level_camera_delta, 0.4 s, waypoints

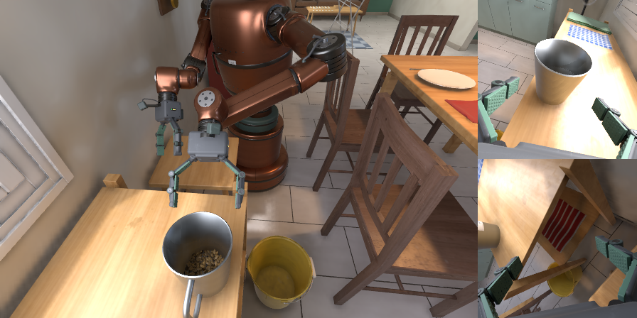R -251 514 589, 0 76 -65, -64 50 58, 138. L -83 434 312, -3 52 -85, -100 0 3, 138. Camera 1282, -1 67 74, 100 1 0

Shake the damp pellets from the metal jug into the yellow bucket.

R500501500 L498523460501500500500
